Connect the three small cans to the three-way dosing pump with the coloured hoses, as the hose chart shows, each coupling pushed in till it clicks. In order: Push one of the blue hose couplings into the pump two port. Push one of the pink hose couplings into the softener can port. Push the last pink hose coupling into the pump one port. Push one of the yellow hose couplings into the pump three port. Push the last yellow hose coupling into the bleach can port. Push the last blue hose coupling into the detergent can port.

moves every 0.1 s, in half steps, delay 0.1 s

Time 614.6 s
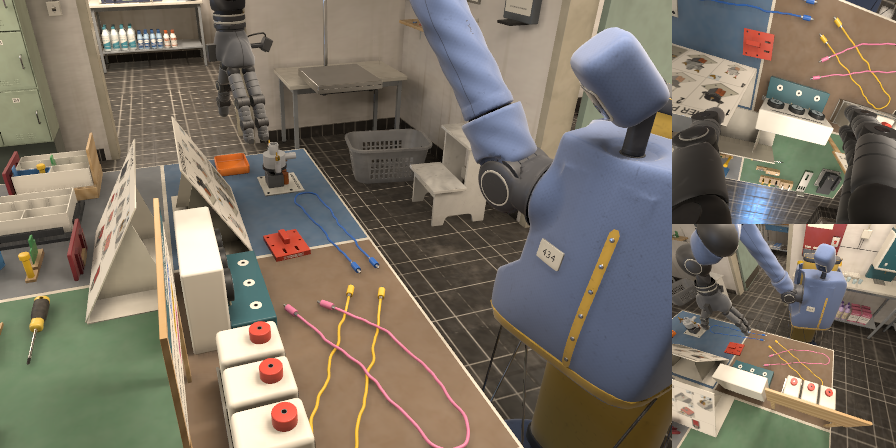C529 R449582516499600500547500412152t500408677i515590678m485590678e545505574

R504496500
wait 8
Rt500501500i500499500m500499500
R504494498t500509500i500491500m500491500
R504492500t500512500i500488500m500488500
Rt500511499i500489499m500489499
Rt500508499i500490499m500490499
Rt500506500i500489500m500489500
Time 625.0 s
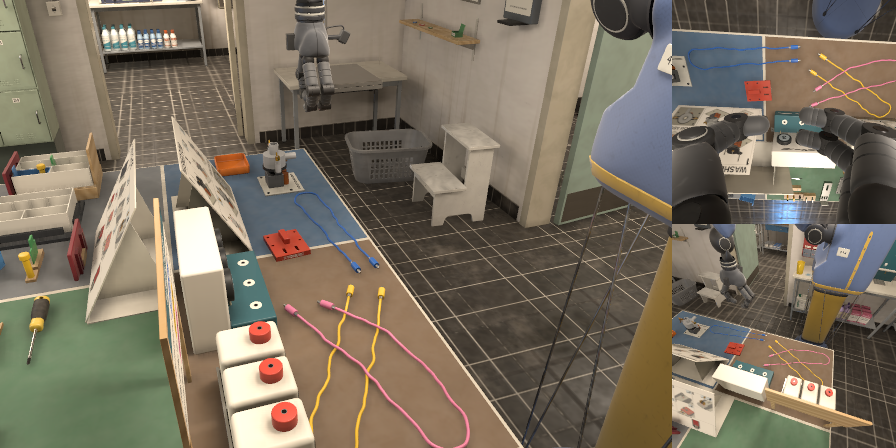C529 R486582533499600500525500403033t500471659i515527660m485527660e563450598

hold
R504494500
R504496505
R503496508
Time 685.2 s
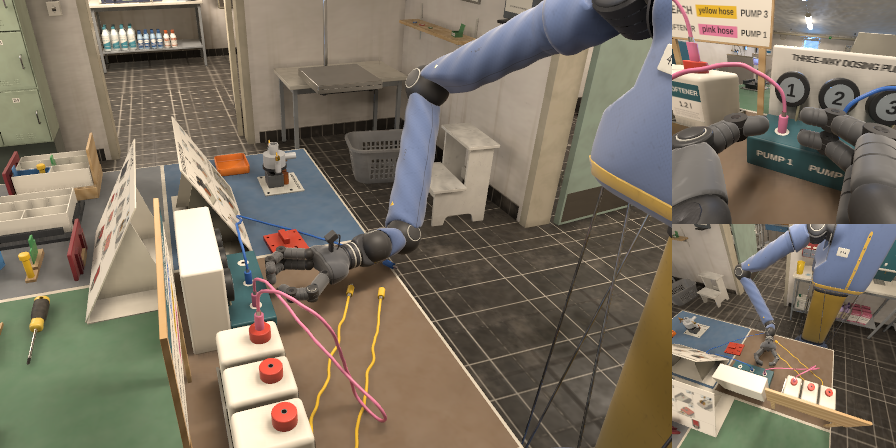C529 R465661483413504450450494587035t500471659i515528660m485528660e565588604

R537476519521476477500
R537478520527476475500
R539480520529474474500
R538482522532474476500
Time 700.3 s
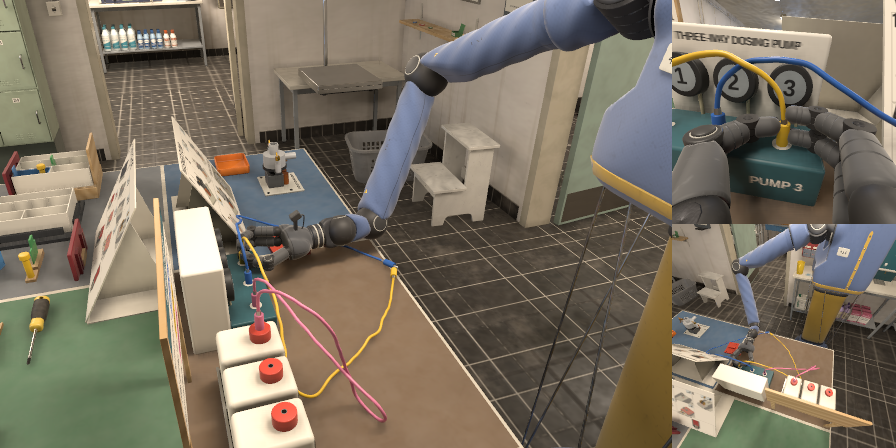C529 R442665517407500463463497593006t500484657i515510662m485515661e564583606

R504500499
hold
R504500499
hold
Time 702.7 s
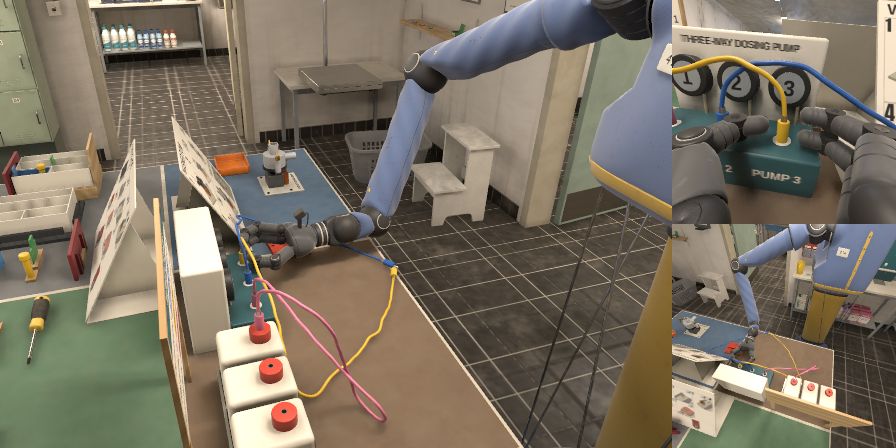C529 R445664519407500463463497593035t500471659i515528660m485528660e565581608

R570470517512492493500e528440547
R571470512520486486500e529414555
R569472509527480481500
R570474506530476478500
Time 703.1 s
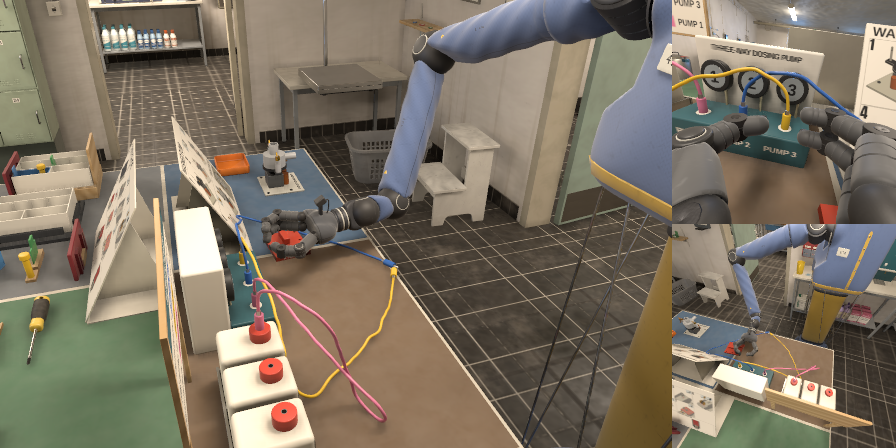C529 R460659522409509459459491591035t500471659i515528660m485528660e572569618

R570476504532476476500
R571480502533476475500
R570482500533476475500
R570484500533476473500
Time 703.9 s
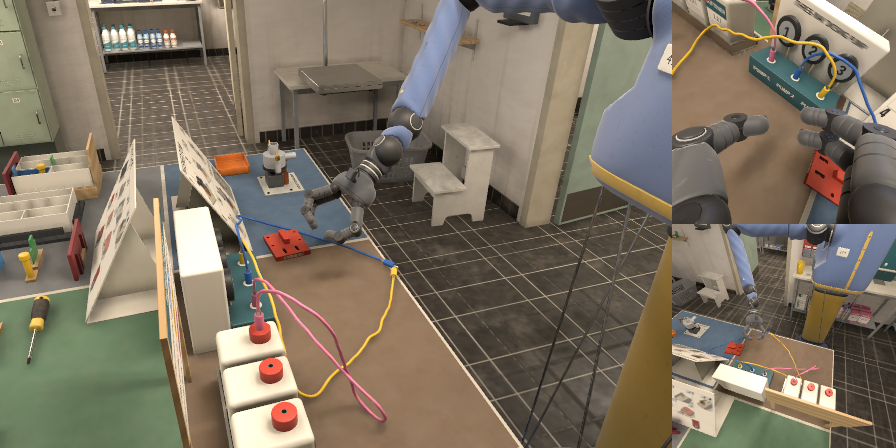C529 R490654523436559451427474563035t500471659i515528660m485528660e591532635

R569494496535476472500
R569498496535478472500
R569500496535478472500
R568502494535478472500
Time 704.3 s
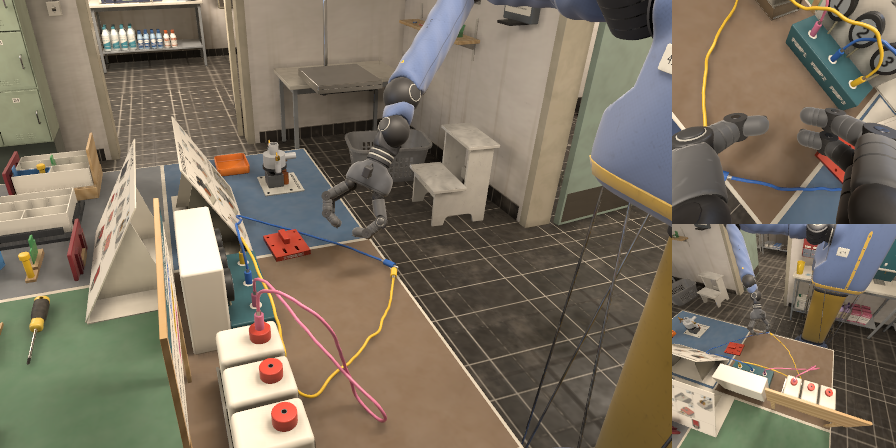C529 R506654523456580459414475544035t500471659i515528660m485528660e594528636

R568506494535478474500
R564510494535478474500
R566518493536478472500e416544463
R559526493535478474500
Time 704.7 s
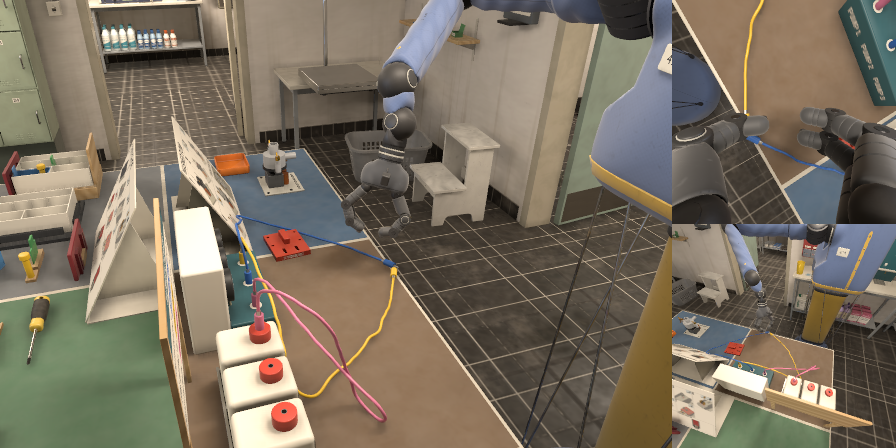C529 R521656522477594474404484524035t500471659i515528660m485528660e585533633

R549532493534480477500
R538536494530484478500
R525536493522488485500
R515530494514492491500
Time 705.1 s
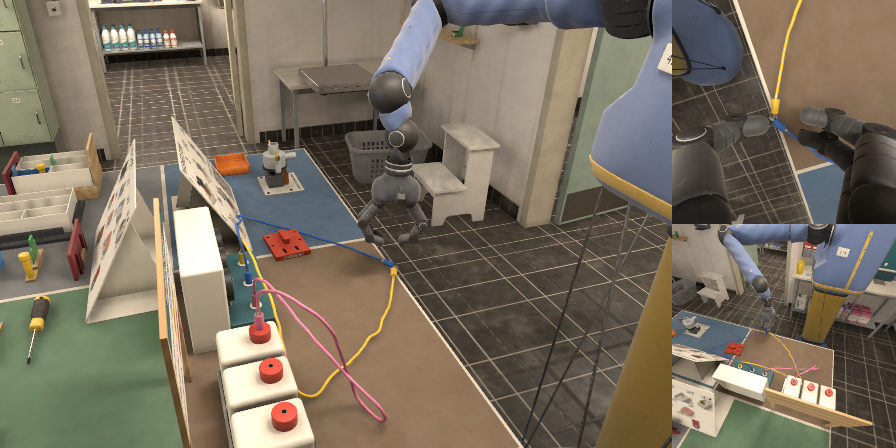C529 R532664522496600494400496508035t500471659i515528660m485528660e567543623

R508522497
R504512499
hold
hold
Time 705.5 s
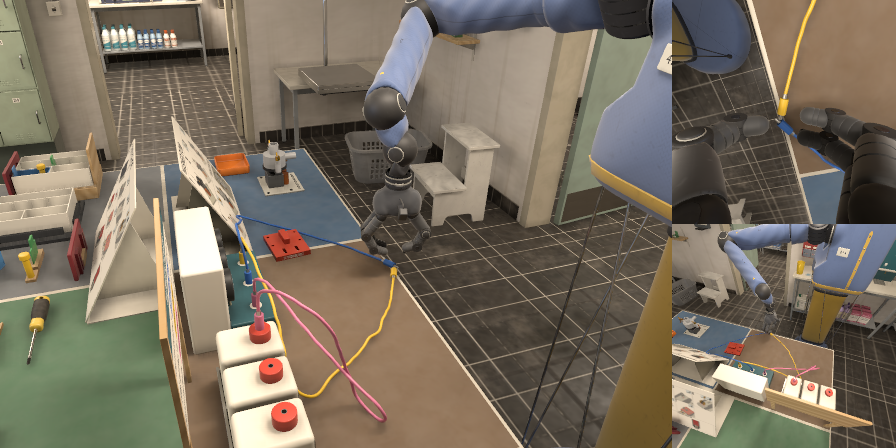C529 R534669521500600500400500504035t500471659i515528660m485528660e562548619

R501498497
hold
hold
hold
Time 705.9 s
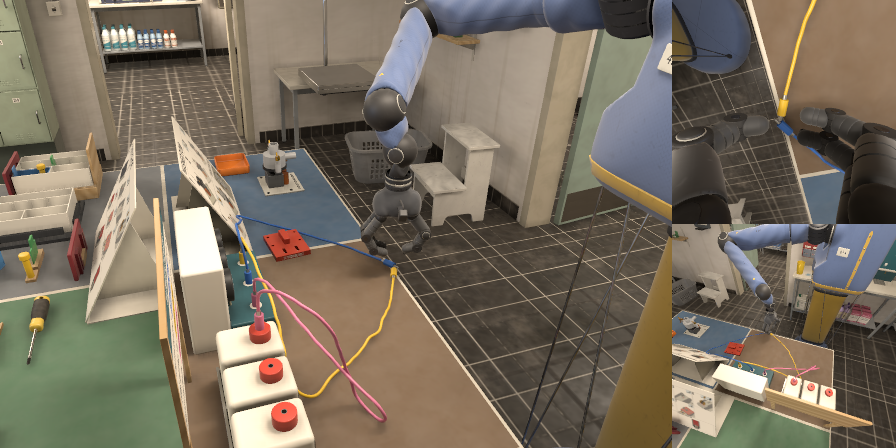C529 R534669521500600500400500504035t500471659i515528660m485528660e561548618

R502510495t500502500
R502524493t500507498i500496499m500496499
R501536491t500504500i500497500m500497500
R502542489t500504499i500497499m500497499
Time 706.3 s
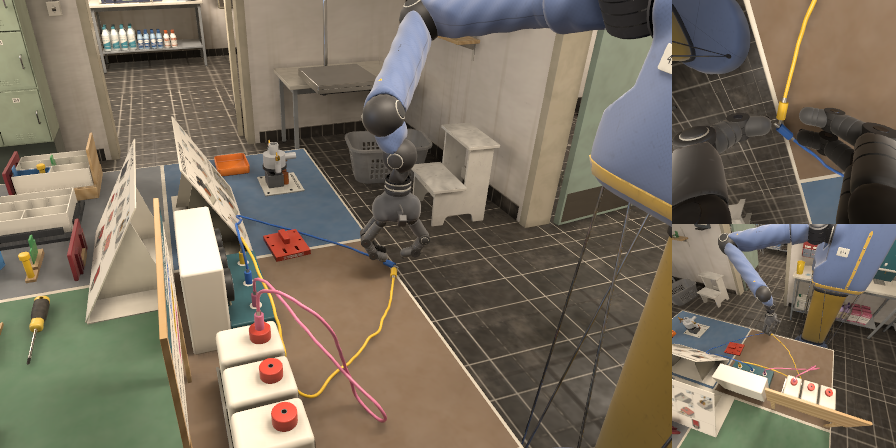C529 R534673521500600500400500504029t500475658i515526660m485526660e561550617

R502544489500502500500t500509496i500492497m500492497
R504540492t500499500i500499500m500498500
R502534495t500504499i500495499m500494499
R502526495t500495503i500502502m500502502
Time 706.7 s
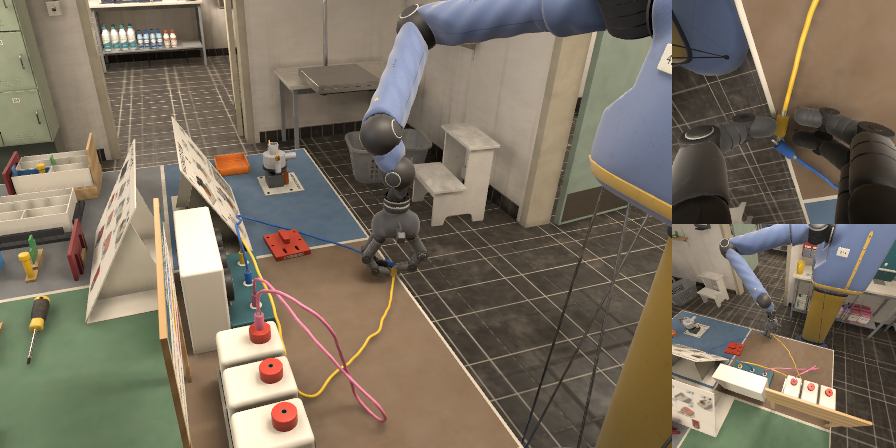C529 R534683519501600500400501505020t500479657i515522658m485521659e559555615

R501518497
R502512499
hold
Rm500502501
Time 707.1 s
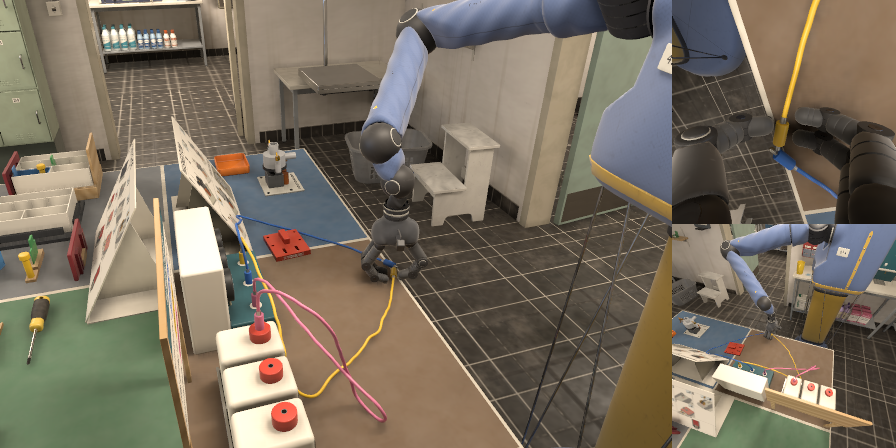C529 R534687519500600500400500505023t500476658i515522659m485521659e559557614

hold
Rm500503502
Rt500504500i500497501m500498501
Rt500505501i500496501m500496501
hold
Rt500503501i500496501m500496501
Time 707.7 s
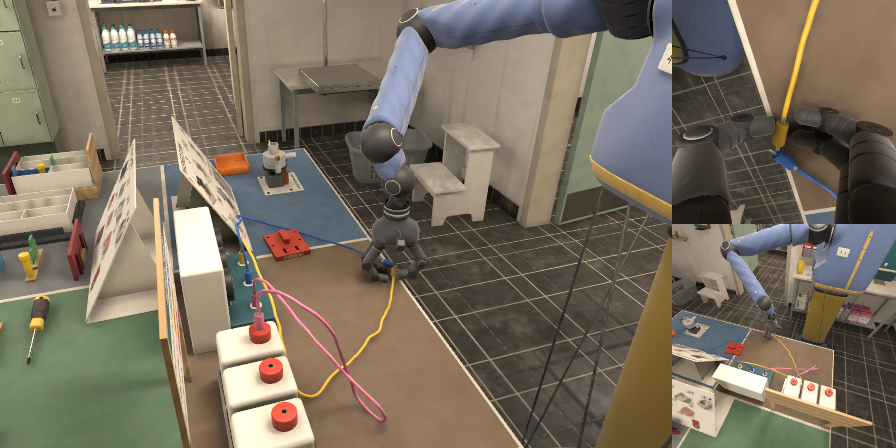C529 R533687519500600500400500505018t500479658i515520659m485520659e559557614

Rt500503501i500496501m500496501
Rt500503500i500496500m500496500
Rt500498500i500495500m500495500
Ri500495500m500501500
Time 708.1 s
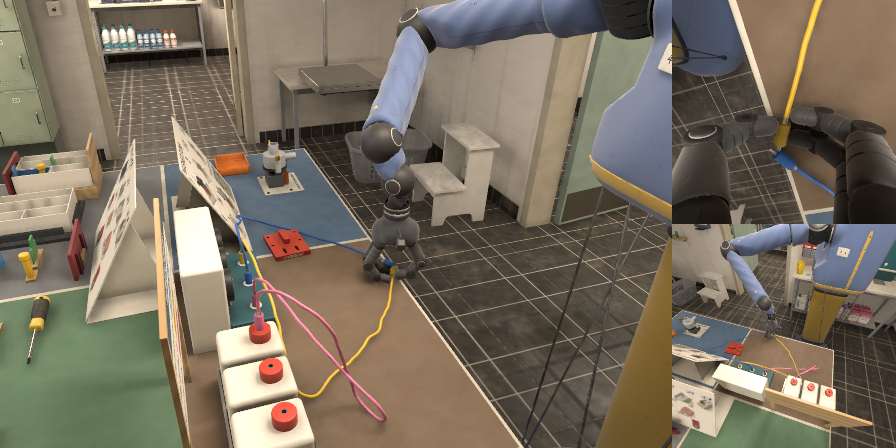C529 R534687519500600500400500505011t500482659i515516660m485516660e559557614

hold
Ri500496501
Ri500496501
Ri500496501
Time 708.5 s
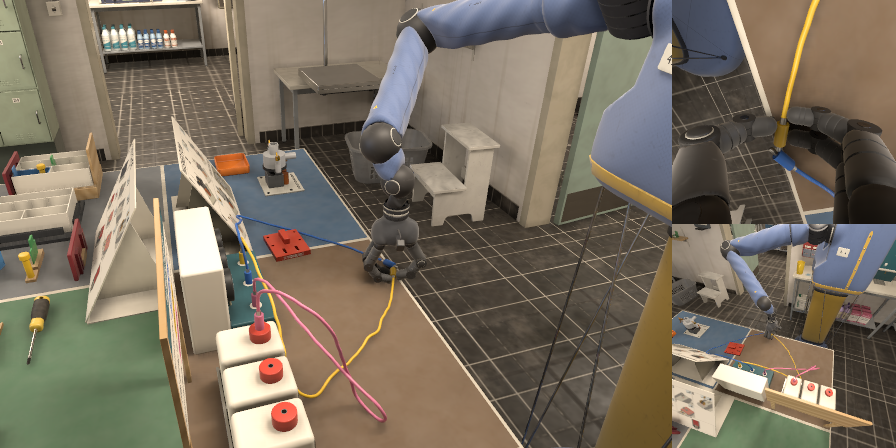C529 R533687519500600500400500505011t500480658i515512660m485515659e559557614

Ri500495501
Rt500501500i500500501
Rt500508497i500496497m500495498
Rt500515493i500491494m500490495
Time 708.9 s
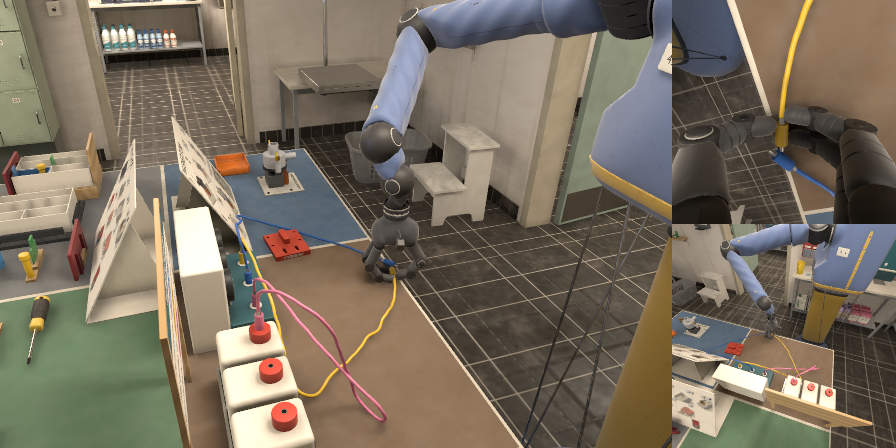C529 R533687519500600500400500505011t500480658i515509660m485516659e559557614

Rt500519490i500486492m500486493
hold
hold
R504486499m500486494e499488503
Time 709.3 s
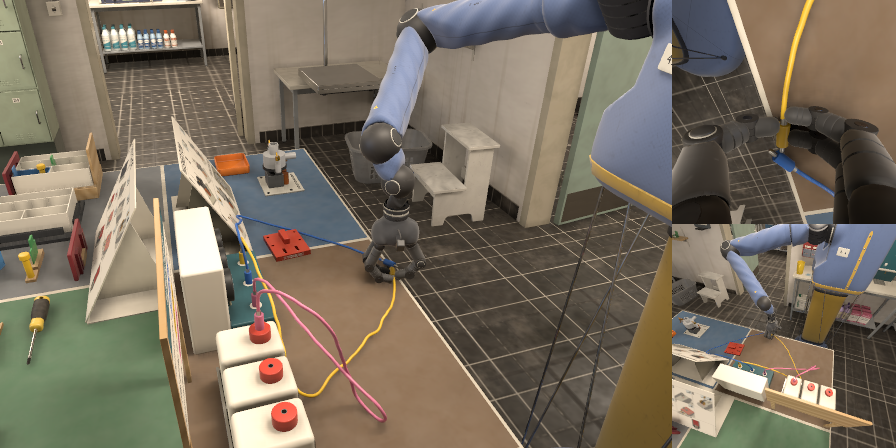C529 R533687519500600500400500505006t500484657i515510659m485515659e559557614

R503470497498500501500i500485493
R502448493492502507500t500515491i500486493
R503432486485504512500t500512493i500488494m500489495
R504418475476506517500t500513493
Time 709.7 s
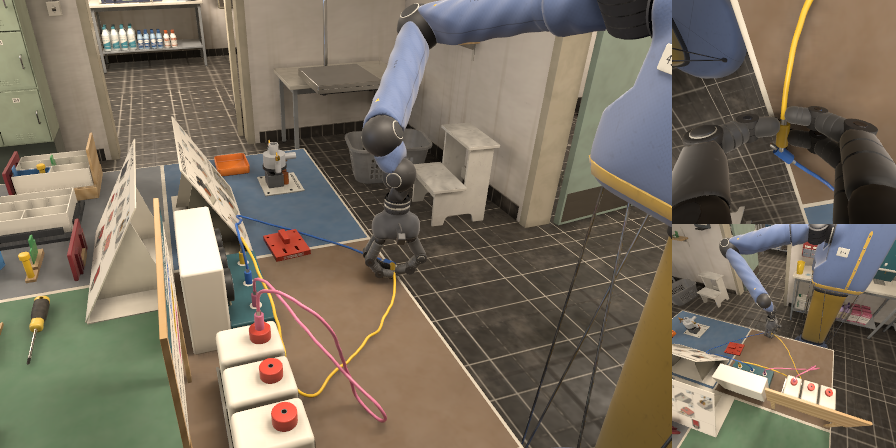C529 R533681518498600497400498506006t500484658i515510660m485515659e561553616

R501412463469506520500t500515492i500486493m500487494
R501416451466508523500t500517490i500485491m500485492
R499424441466510523500t500518489i500484490
R499432432466512523500
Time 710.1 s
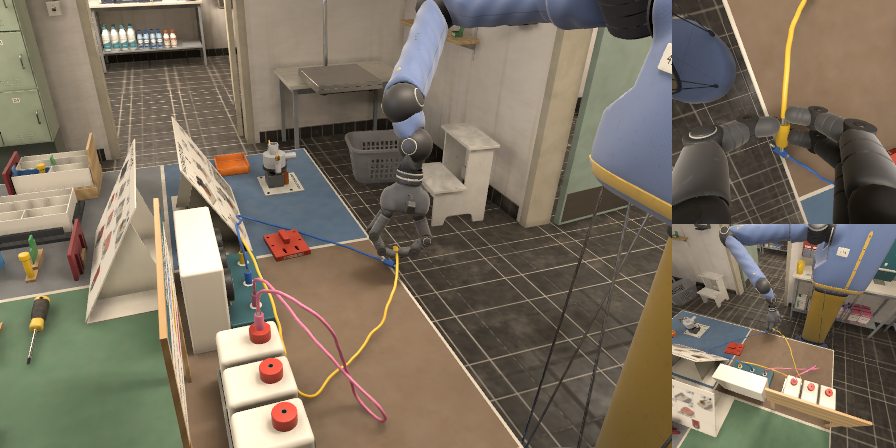C529 R533664510483596479402485512006t500484658i515510661m485515660e574542627

R498440426465514526500
R503446420462512525500
R506452417462512525500
R503458416462512525500
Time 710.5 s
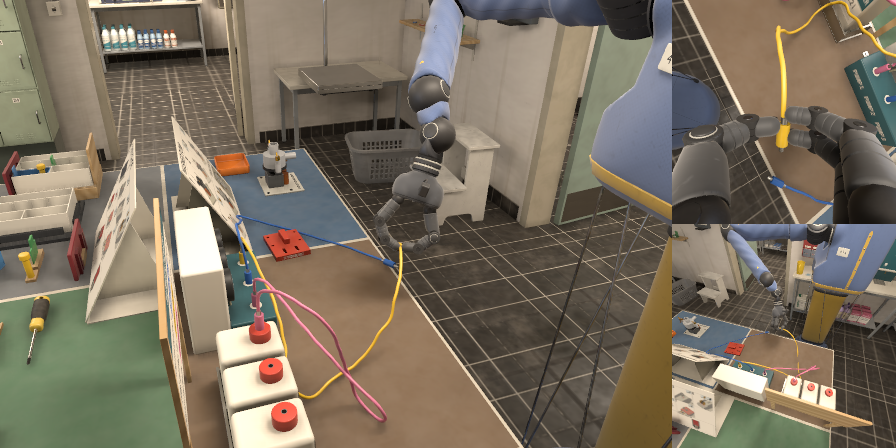C529 R532651494465584459407474526006t500484658i515510661m485515660e582539631

R503462414461512523500
R502466408461514523500e480562482
R503468399461514521500
R503472397460514519500
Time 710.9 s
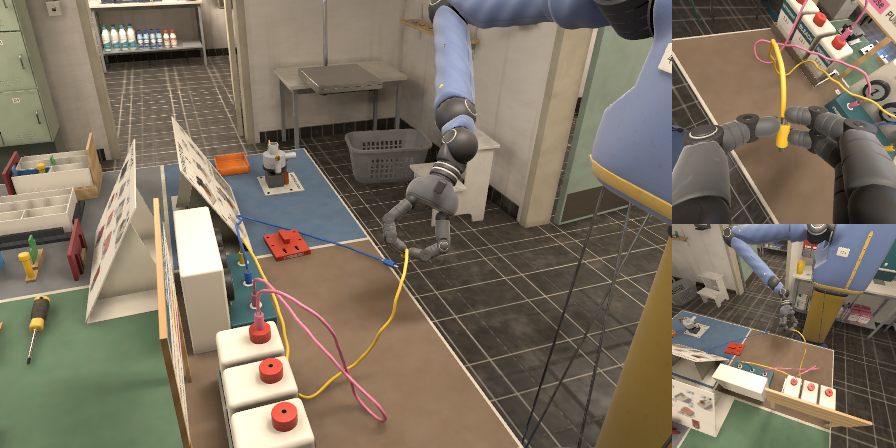C529 R532642475448565444415468542006t500484658i515510661m485515660e581548629

R503476399461516516500
R502478401462516514500
R500480402464514513500
R498482396464514511500e485640412
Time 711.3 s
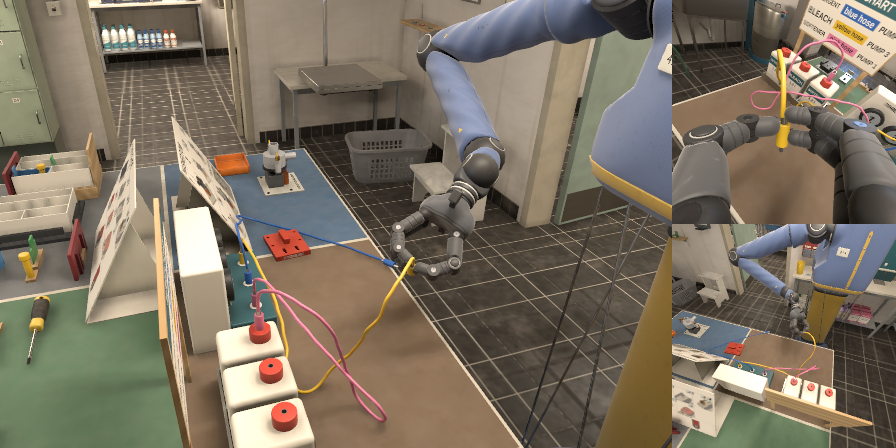C529 R531636454437543435423474558006t500484658i515510661m485515660e573575616

R495486393465514509500e485636401
R490486391468512505500
R487488390467512504500
R480490392471510502500e490598393
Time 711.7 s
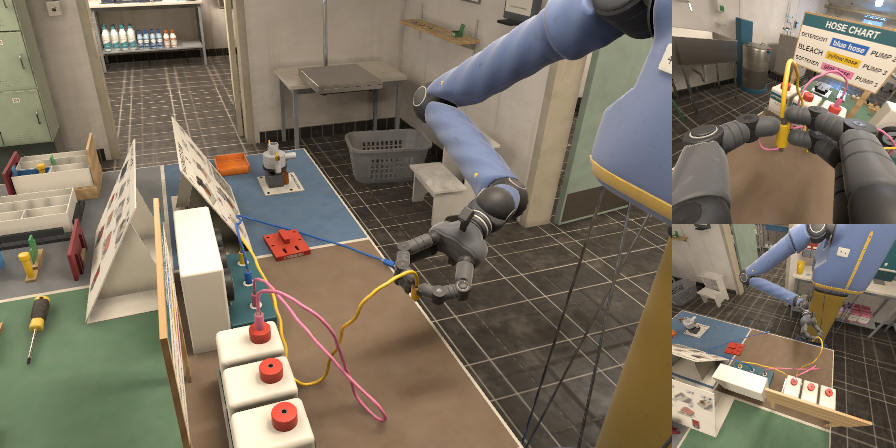C529 R528632432429523433429486569006t500484658i515510661m485515660e570603596

R470492396477508500500e481576396
R457494401478510499500e477564398
R447498407481512501500e479558397
R434502418487514505500e482550398
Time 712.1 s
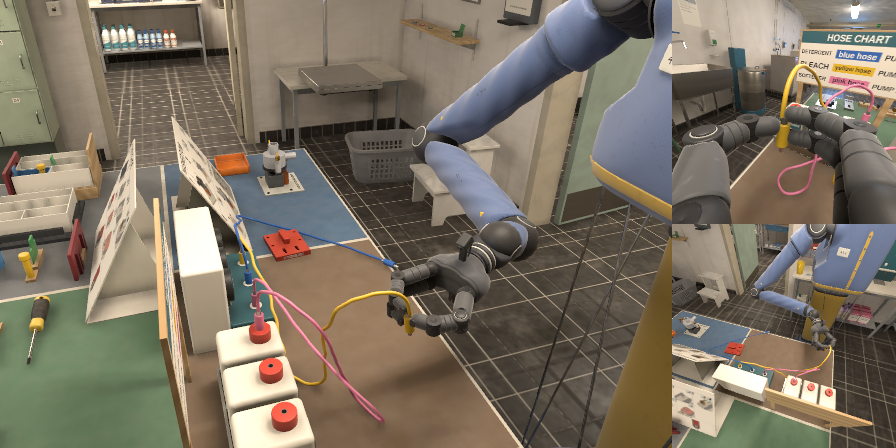C529 R521631410425510435434500576006t500484658i515510661m485515660e566622572

R424504426493518509500e485546397
R416506435495516510500e481530409
R410506446498512507500e470510430
R404506459e458490456
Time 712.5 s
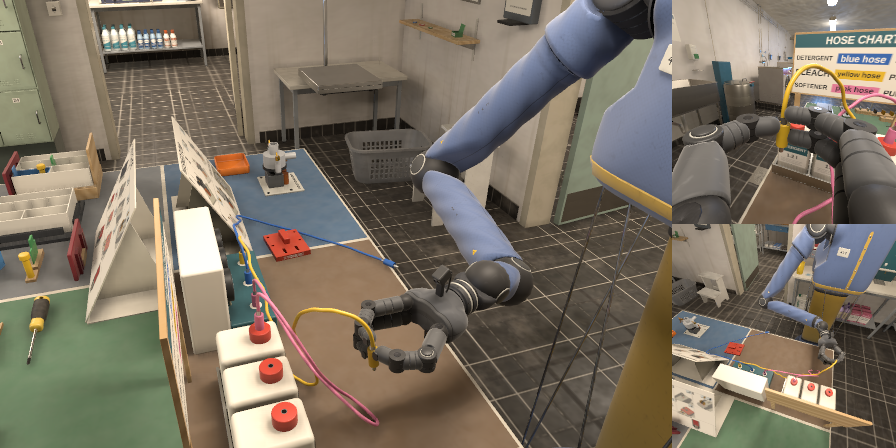C529 R504631394418501443443502582005t500484658i515510660m485515660e562631550

R400506471500502500500e453476477
R402504495e456464501
R411504520e462458525
R429504539e473458544
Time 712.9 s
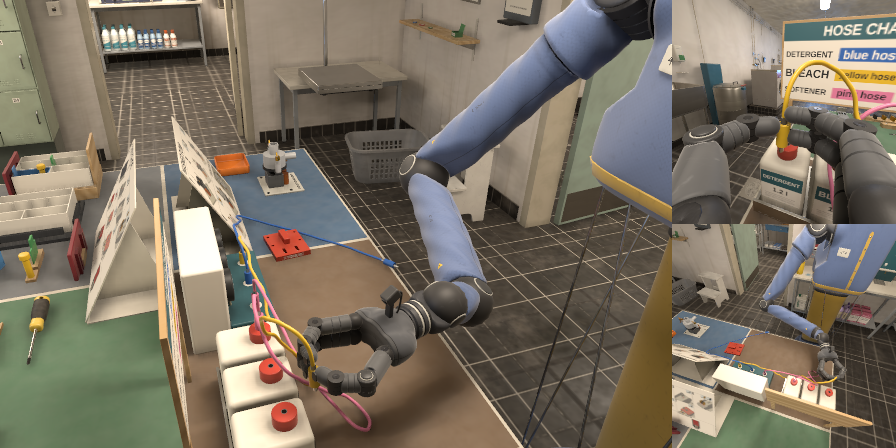C529 R482633389416499446446502584005t500484658i515510660m485515660e554628544

R448504551e483462553
R467504555t500517490i500484491e493468556
R477502549t500514492i500487493m500488494e499474549
R486498537t500512493i500488493e501478538
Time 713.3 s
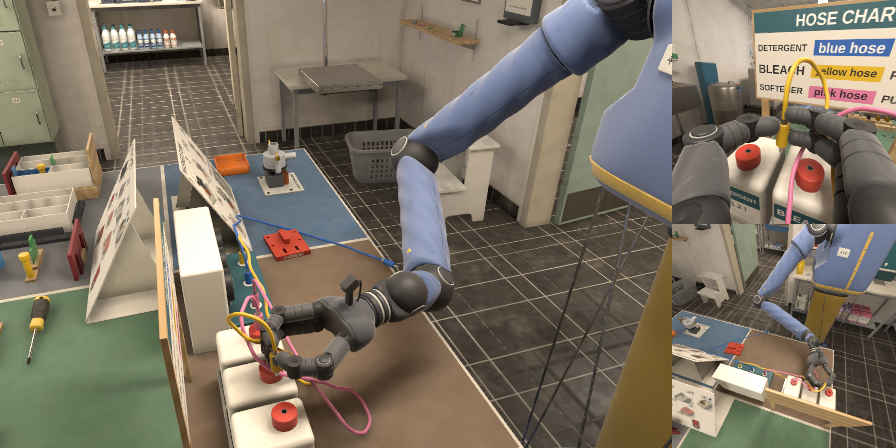C529 R470634399416500445445502584005t500484658i515510660m485515660e550620554

R491498527e500484528
R497500516i500488493
R500500511
R500496506
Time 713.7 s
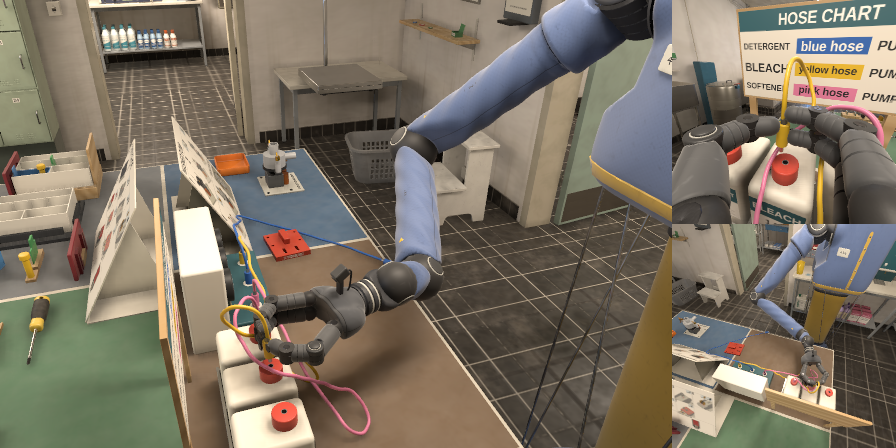C529 R467635406416500445445502584006t500484658i515510661m485515660e550617560

hold
R502498499
R502498499
hold
hold
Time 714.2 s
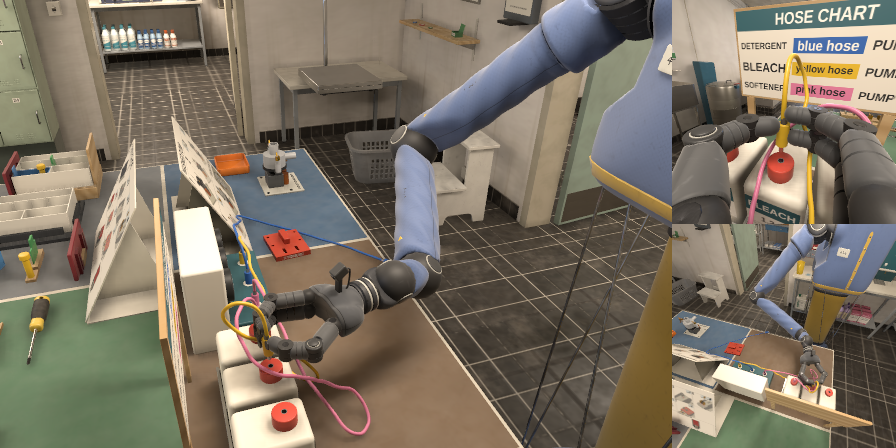C529 R467635407416500445445502584006t500484658i515510661m485515660e551617561

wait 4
R503504497505500502500
R505510496508500505500
R506510498
R504510499
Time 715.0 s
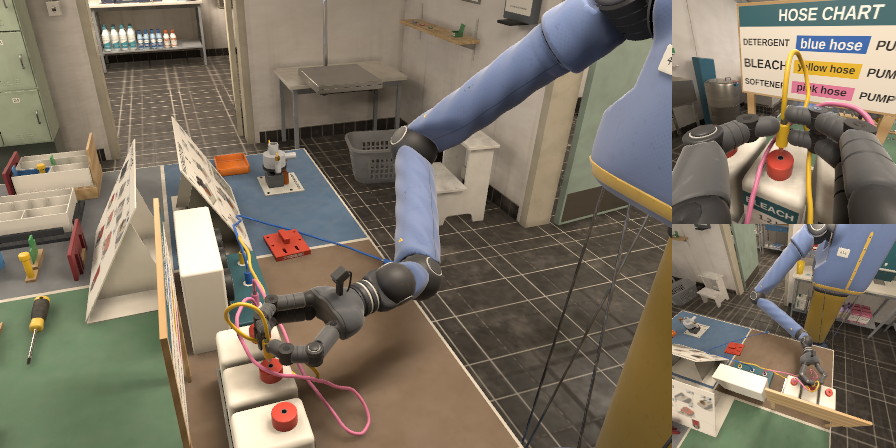C529 R467636407416500445445498584006t500484658i515510661m485515660e551617561

R504510499
R504510499
R504508499
R504506499
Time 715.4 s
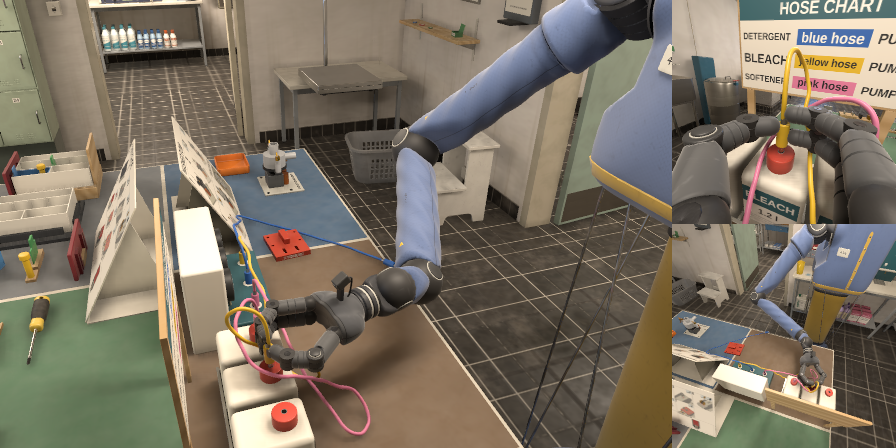C529 R467639407416500445445498584006t500484658i515510661m485515660e552618560

Rt500514492i500487493
R501502497t500515491i500486492m500486493
R501502497t500517490i500484491m500485492
Rt500518489i500483490m500484492
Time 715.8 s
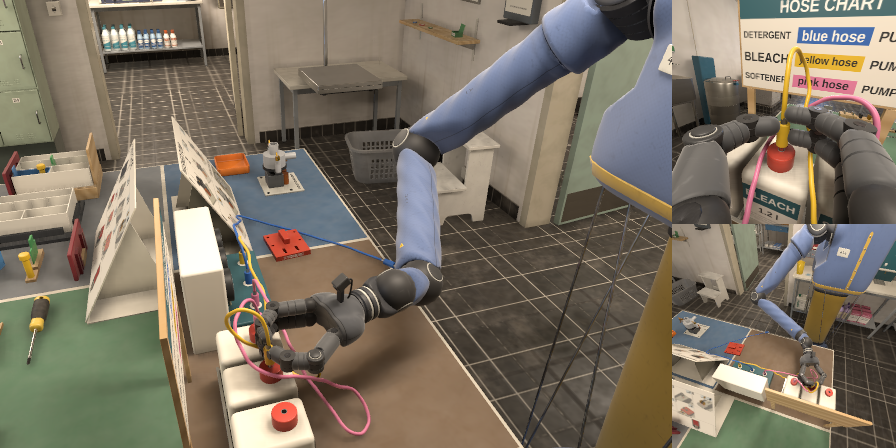C529 R467639407416500445445498584006t500484658i515510661m485515660e552619560

hold
R504508499e498496501
R504514499
R504518499
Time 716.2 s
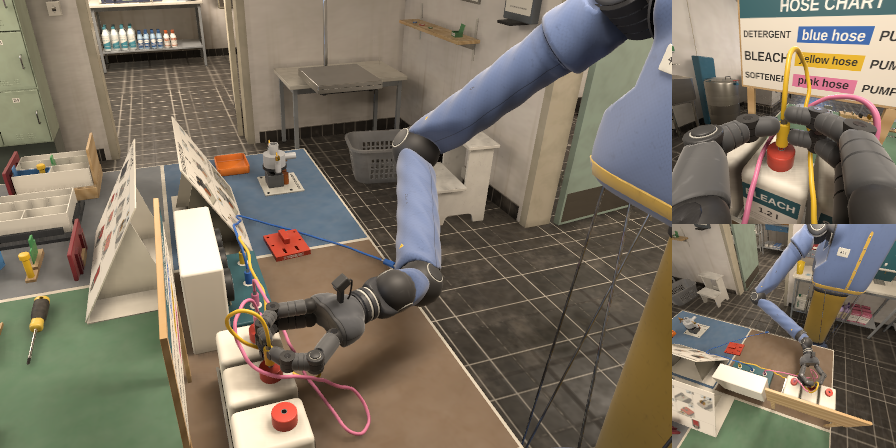C529 R467640407416500445445498584005t500484658i515509661m485515660e552618560

R504520500
R504522500
R504522500
hold
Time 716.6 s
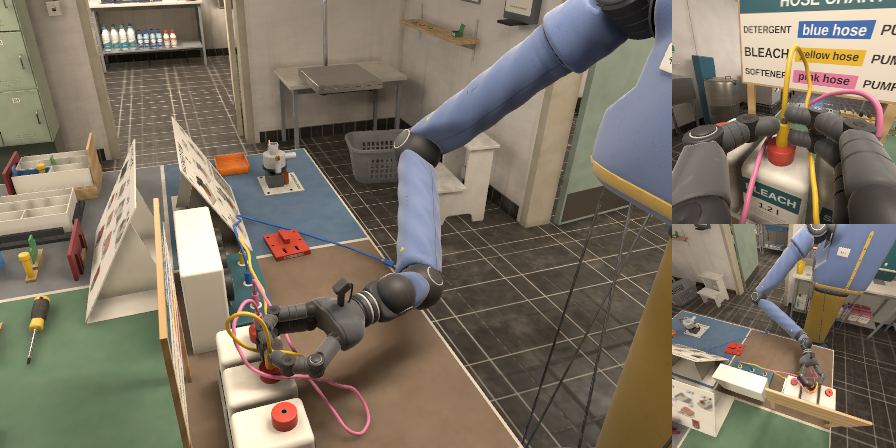C529 R467642407416500445445498584006t500484658i515510661m485515660e552619559

hold
R504510499
R502506499
R501504497
R501502497
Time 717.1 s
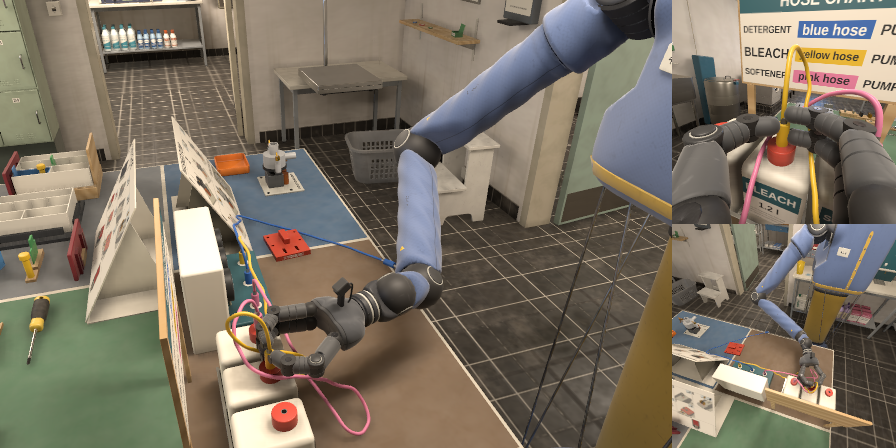C529 R467642407416500445445498584006t500484658i515510661m485515660e552619559

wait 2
Rt500515491i500487492m500487493
Rt500504497i500499496m500497496
Rt500492500i500513499m500508499
Rt500487502i500517500m500512500
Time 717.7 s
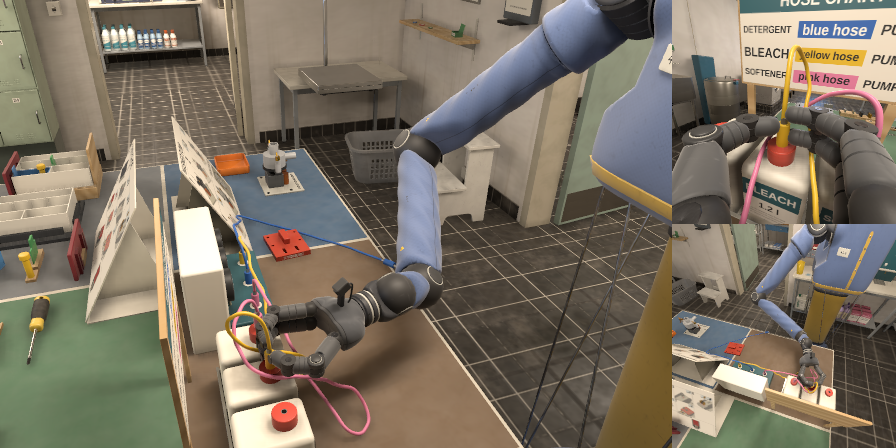C529 R467642407416500445445498584008t500483658i515512660m485516660e552619559

Rt500486502i500516500m500513500
Rt500493501i500508500m500510500
Rm500507500
Rm500504501
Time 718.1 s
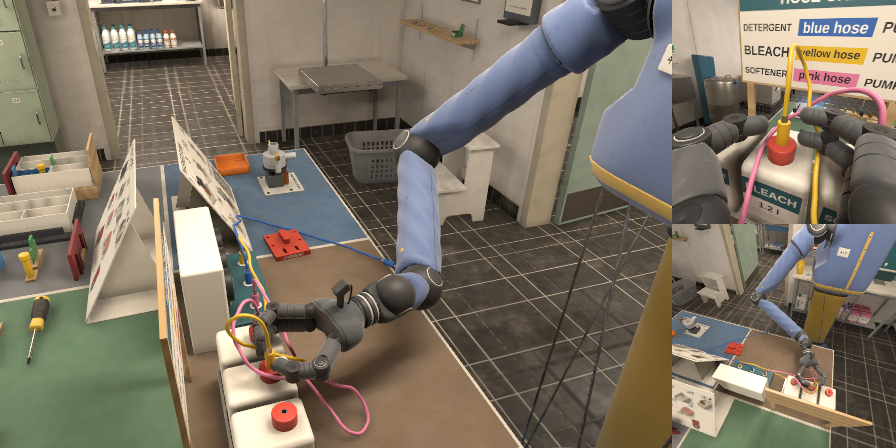C529 R467642407416500445445498584036t500470659i515528660m485529659e552619559

Rt500501499
Rm500501501
Rt500501500m500500501
R504496499m500499500
Rm500498500
R502496499m500498500
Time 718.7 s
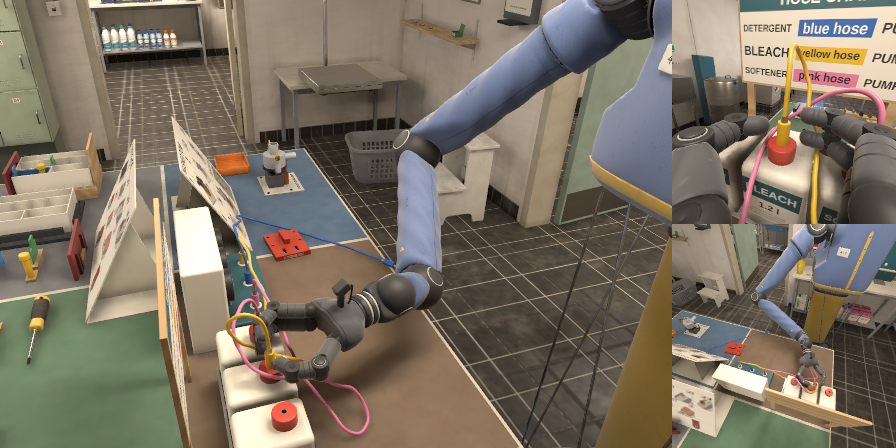C529 R467642407416500445445498584035t500471659i515528660m485530660e552619559

R507496502m500498500
R516494509m500498500
R530488517e506492521
R543482525501500502500e509490531
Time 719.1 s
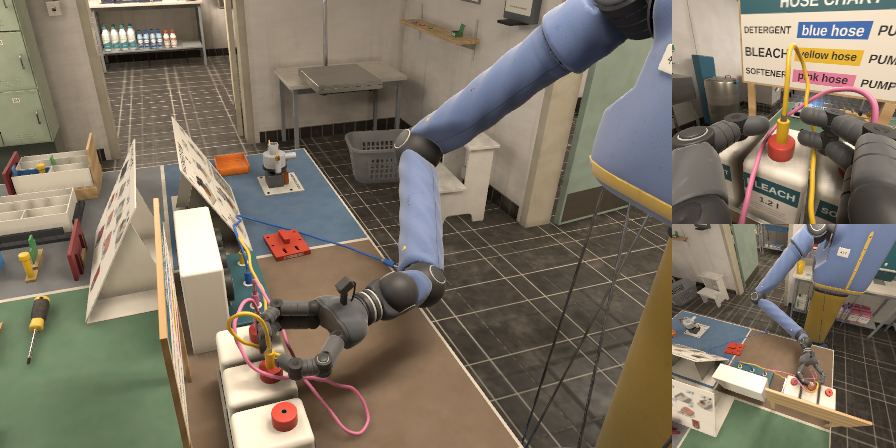C529 R469642408416500445445498584034t500471659i515528660m485528660e553619561

R554472531e516490539
R563460539e524488549
R568456545506498504500e522478560
R565462549517492511500e516460573
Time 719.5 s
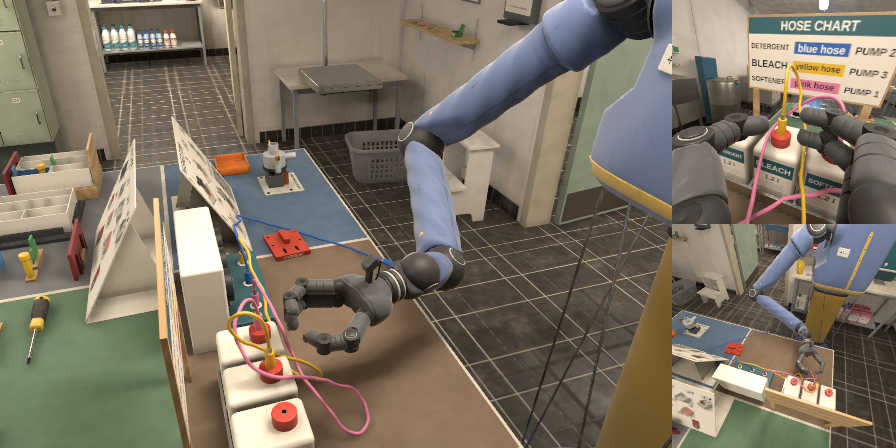C529 R481635416416501445445497584034t500471659i515528660m485527660e557617569

R555474552529484521500e509436588
R543490554543476531500e502410599
R534502558552470538500e499392603
R528504560556468541500e502386599
